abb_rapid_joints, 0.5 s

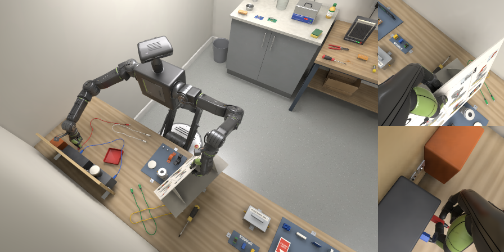R joints 72 40 -78 59 70 -76 112, 618 -322 63, 15 53 -84, 6 -85 -52, 1, tips 19 35 107, 19 57 107, 6 45 62, -10 44 55, -23 42 51. L joints 5 95 27 86 -79 93 -105, 415 503 403, 22 -66 -72, -49 -71 50, 0, tips 15 -43 121, 19 -56 124, 5 -54 122, -10 -44 56, -22 -42 51. Torso joints 437. Base. Camera 691 735 1364, -41 -33 -85, -56 83 -5
T_ROB_R: MoveAbsJ [71.7,40.3,-78.0,59.4,70.0,-75.9,112.0], vmax, fine, tool0;
T_ROB_R: g_MoveTo 1.2;
T_ROB_R: Set_thumb [18.7,34.9,107.0];
T_ROB_R: Set_index [19.2,56.8,106.8];
T_ROB_R: Set_middle [6.4,45.4,62.1];
T_ROB_R: Set_ring [-10.4,43.7,55.1];
T_ROB_R: Set_little [-22.8,41.9,50.6];
T_ROB_L: MoveAbsJ [4.6,95.5,26.7,86.5,-79.4,92.9,-104.7], vmax, fine, tool0;
T_ROB_L: g_MoveTo 0.0;
T_ROB_L: Set_thumb [15.1,-42.9,121.4];
T_ROB_L: Set_index [19.4,-56.5,123.7];
T_ROB_L: Set_middle [5.4,-53.9,122.2];
T_ROB_L: Set_ring [-10.2,-43.7,55.9];
T_ROB_L: Set_little [-22.0,-41.9,51.0];
Set_torso [437.4];
Set_base [0.0,0.0,0.0];

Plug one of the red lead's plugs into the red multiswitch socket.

T_ROB_R: MoveAbsJ [73.4,38.0,-80.3,54.9,71.6,-74.7,110.4], vmax, fine, tool0;
T_ROB_R: g_MoveTo 0.0;
T_ROB_R: Set_thumb [21.6,56.9,91.8];
T_ROB_R: Set_index [23.1,36.9,91.8];
T_ROB_R: Set_middle [6.4,45.2,61.4];
T_ROB_R: Set_ring [-10.4,43.7,56.1];
T_ROB_R: Set_little [-22.4,41.9,50.8];
T_ROB_L: MoveAbsJ [3.9,96.2,26.6,86.0,-78.6,92.4,-104.9], vmax, fine, tool0;
T_ROB_L: Set_thumb [19.5,-88.2,84.0];
T_ROB_L: Set_index [19.9,-36.6,113.8];
T_ROB_L: Set_middle [4.6,-33.9,109.2];
T_ROB_L: Set_ring [-10.1,-43.9,56.4];
T_ROB_L: Set_little [-21.4,-41.1,51.8];
